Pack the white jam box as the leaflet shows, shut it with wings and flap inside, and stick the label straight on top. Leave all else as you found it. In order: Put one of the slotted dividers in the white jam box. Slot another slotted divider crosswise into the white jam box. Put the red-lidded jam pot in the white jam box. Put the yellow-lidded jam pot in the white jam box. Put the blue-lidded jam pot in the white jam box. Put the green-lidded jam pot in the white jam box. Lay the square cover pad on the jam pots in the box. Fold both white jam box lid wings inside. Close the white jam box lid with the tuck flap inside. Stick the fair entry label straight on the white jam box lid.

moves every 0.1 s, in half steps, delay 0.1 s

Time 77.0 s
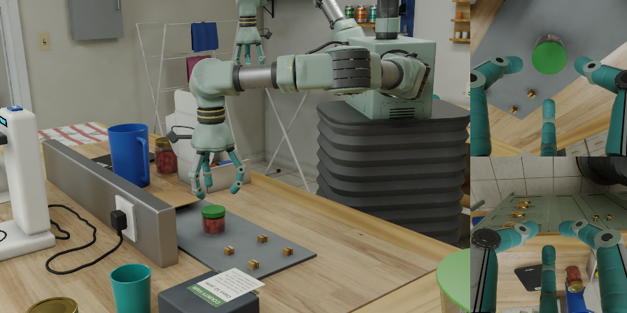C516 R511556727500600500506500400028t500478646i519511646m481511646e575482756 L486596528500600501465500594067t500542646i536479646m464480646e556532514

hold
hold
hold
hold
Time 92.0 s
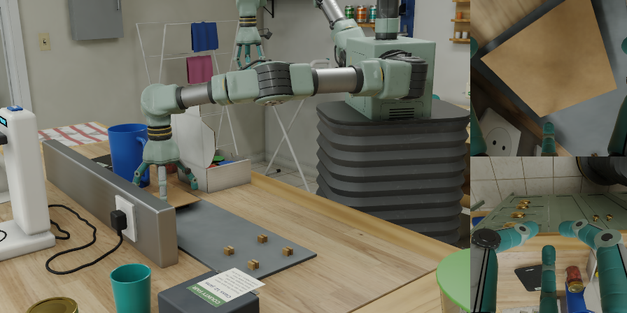C516 R511556727500600500506500400028t500478646i519511646m481511646e575482756 L452615568500600500580500560142t500591641i577456642m421455641e522543558

Lt500501500i502499499m499500500
Lm499500500
L506496498t500497502i500500501m501500501
Lt500487505i490505505m510505505
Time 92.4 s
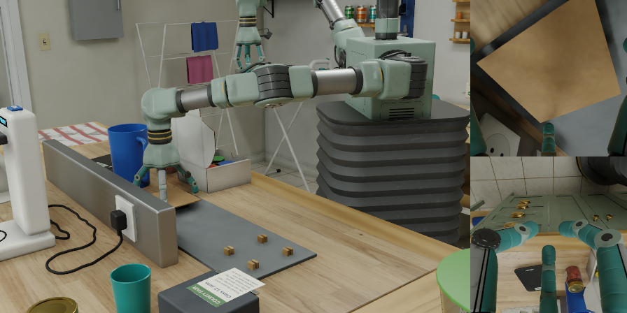C516 R511556727500600500506500400028t500478646i519511646m481511646e575482756 L452617568500600500580500560142t500591641i579455641m421455641e521545558

Li489506505
Lt500491503i490506503m509505504
Li493504501m508505502
Li499501500m502501501
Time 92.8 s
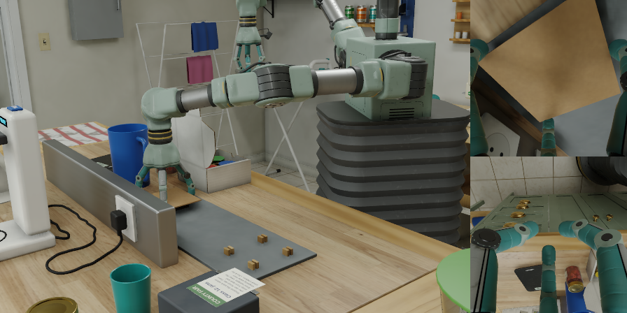C516 R511556727500600500506500400028t500478646i519511646m481511646e575482756 L452616568500600500580500560142t500578647i568461646m430460646e522545558

Lt500507498i495502502m505503502
Lt500503500i490505504m510505504
Lt500498501i485508505m515509505
Lm515507504
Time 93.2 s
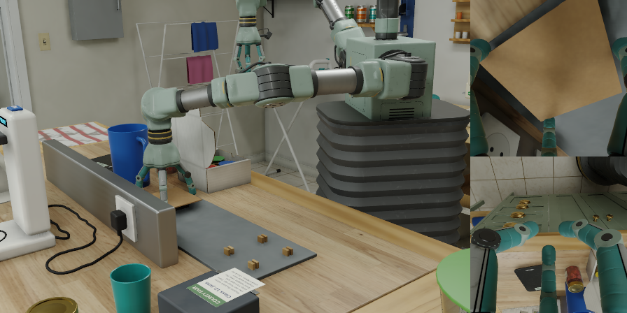C516 R511556727500600500506500400028t500478646i519511646m481511646e575482756 L452616568500600500580500560142t500582646i567463647m431462647e522545558

hold
Li486505503
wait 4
L506498498i486504503
Lm515504503
hold
hold
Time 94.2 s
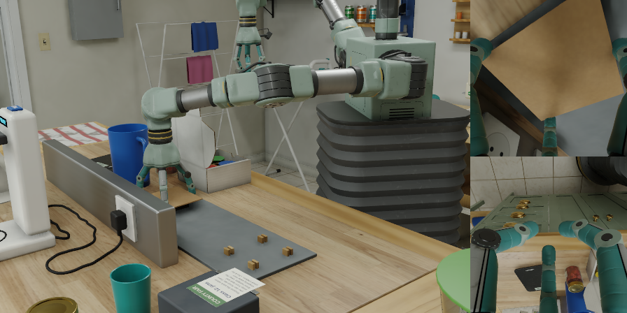C516 R511556727500600500506500400028t500478646i519511646m481511646e575482756 L452616568500600500580500560140t500581646i567464647m432464647e522545557

L506470500i485504503
L506442500
L506418498
L510416498
L514410496
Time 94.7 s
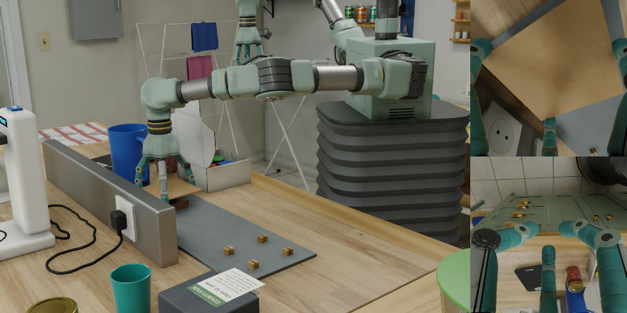C516 R511556727500600500506500400028t500478646i519511646m481511646e575482756 L453608568500600500580500560140t500581646i567464647m432464647e522540557

L522404496
L532396494500500502500
L544392497i485503503
L556392497498500502500
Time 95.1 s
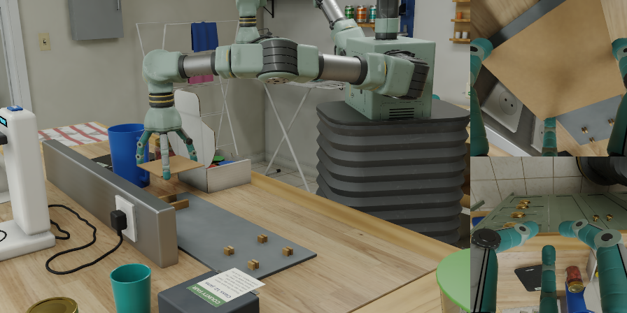C516 R511556727500600500506500400028t500478646i519511646m481511646e575482756 L455592568500600500580500560140t500581646i567464647m432464647e525528553

L566394501
L574402505498500502500
L582410511
L590424517m516503504
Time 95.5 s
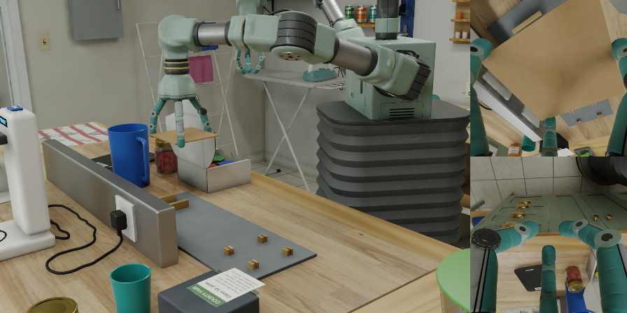C516 R511556727500600500506500400028t500478646i519511646m481511646e575482756 L466573568498600499580503560140t500581646i567464647m432464647e534515544

L598436523498500500500
L604456533498500502500
L605474543
L603496553498500502500
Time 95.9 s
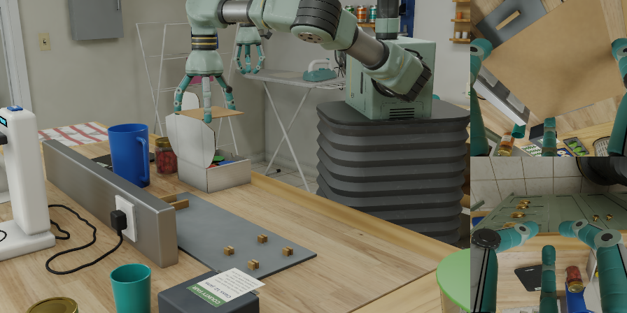C516 R511556727500600500506500400028t500478646i519511646m481511646e575482756 L483561572496600497580505559140t500581646i567464647m432463647e545506536

L595516561498500502500
L581536571
L565550577500500502500
L543562583498502502500
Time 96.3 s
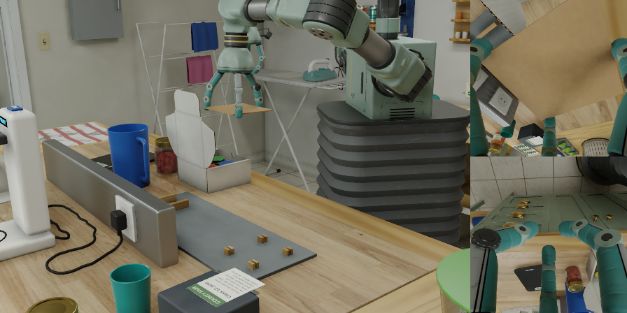C516 R511556727500600500506500400028t500478646i519511646m481511646e575482755 L500563582494600496580507559140t500581646i567464647m432463647e549505532

L525570584
L501572586498502502500i485503503
L483574584
L463570582
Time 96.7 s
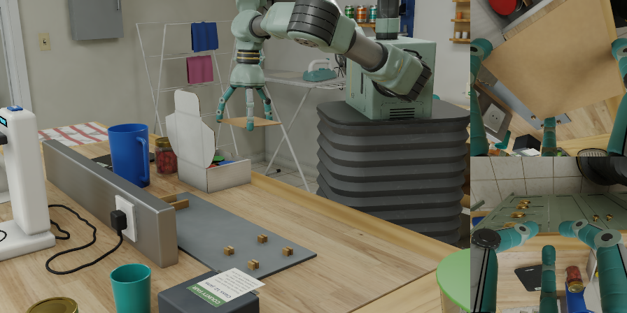C516 R511556727500600500506500400028t500478646i519511646m481511646e574482755 L505575598493600494580509559140t500581646i567464647m432463647e540509539

L449568577500502502500
L435562573500502504500
L427558569
L419552565500500504500
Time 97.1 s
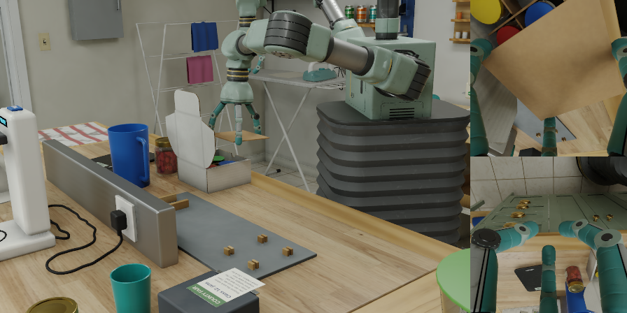C516 R511556727500600500506500400028t500478646i519511646m481511646e575482755 L496588612492599493581510558140t500581646i567464647m432463647e529517553

L419544559
L443528539
L474512518
hold
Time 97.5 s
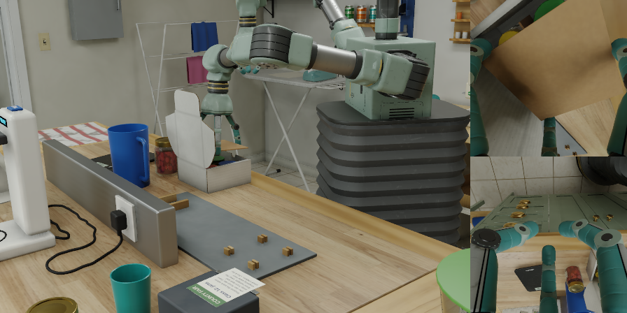C516 R511556728500600500506500400028t500478646i519511646m481511646e575482755 L482597624491599493581511558140t500581646i567464647m432463647e522524568

hold
L504496496500502502500
L500498496i485502503
L492506494498500502500
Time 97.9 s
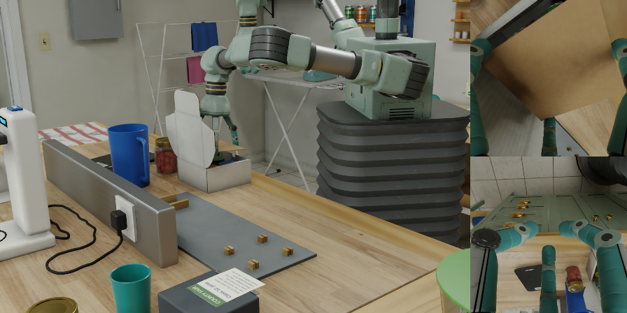C516 R511556727500600500506500400028t500478646i519511646m481511646e575482755 L481597624490599493581512558140t500581646i567464647m432463647e521524568

L484516488
L484522486498500502500i485503503
L488522488498500502500
L494522494
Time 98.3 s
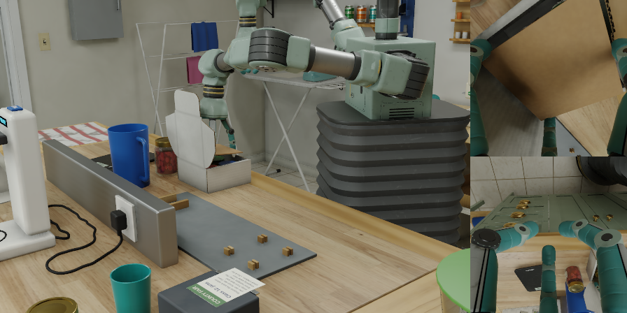C516 R511556728500600500506500400028t500478646i519511646m481511646e575482755 L479600623490599492581513558140t500581646i567463647m432463647e521526568

L500520498t500498501i489502503m512503503
L502514498t500499500i496501501m504501501
Lt500501500i501500500m499500500
Lt500502500i502499500m498499500
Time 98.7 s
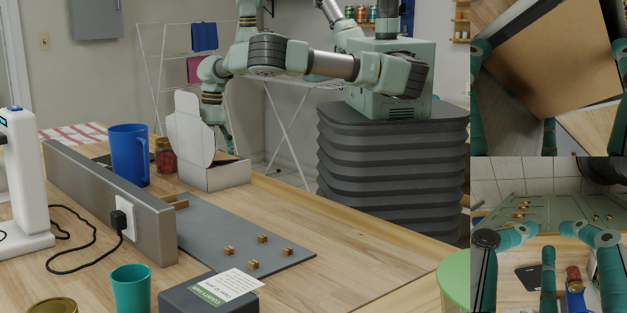C516 R511556727500600500506500400028t500478646i519511646m481511646e575482755 L478604622489599491581514557141t500581646i567463647m432463647e520528569

Lt500504499i502498500m497498500
Lt500505498i503498499m497498499
Li505496498m496496498
Lt500505498
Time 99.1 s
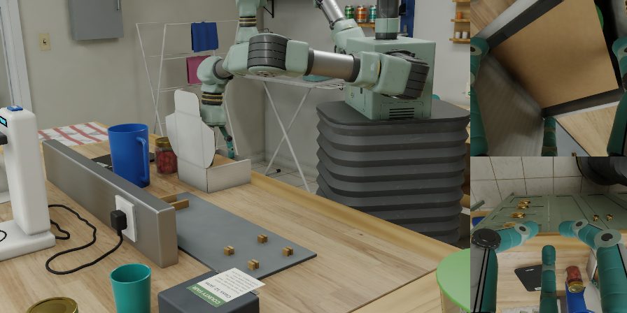C516 R511556727500600500506500400028t500478646i519511646m481511646e575482755 L478604622489599491581514557142t500583646i570461647m428461646e520528569

Lt500505497i503497498
Lm499498499
hold
Li501499500
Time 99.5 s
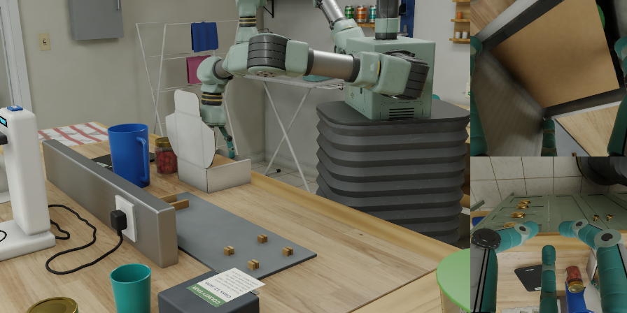C516 R511556727500600500506500400028t500478646i519511646m481511646e575482755 L478604622489599491581514558142t500585645i574458644m425458645e520528569

Lt500505498
hold
hold
Lt500505498
